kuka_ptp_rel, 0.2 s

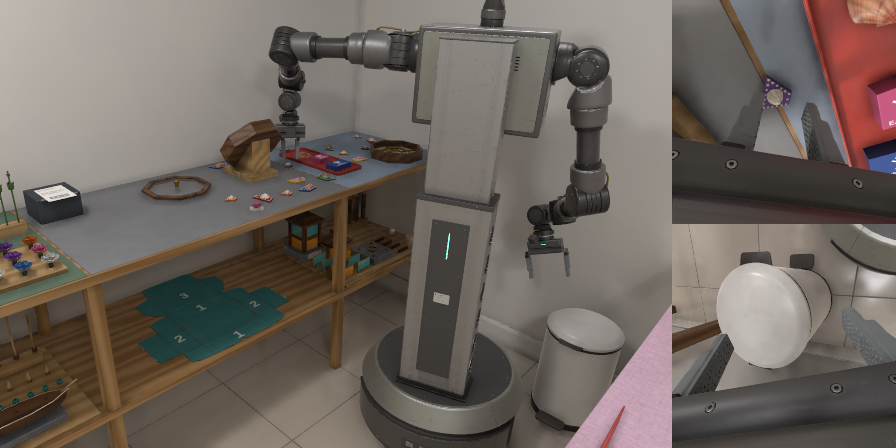R joints 0 13 -23 70 -44 -88 73, 259 -278 534, -29 -31 -90, 8 93 -35, 110. L joints 79 97 -115 85 -58 6 -67, 208 714 823, -5 -4 -100, 57 -82 0, 39. Torso joints 765. Base. Camera -1550 -254 1423, 84 37 -40, 41 -91 3

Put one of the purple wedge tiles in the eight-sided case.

R: PTP_REL {A1 -0.01, A2 -0.02, A3 -0.01, A4 0.03, A5 0.00, A6 -0.05, A7 0.02}
L: PTP_REL {A1 -0.30, A2 0.09, A3 -0.39, A4 -0.35, A5 0.65, A6 0.31, A7 -0.35}
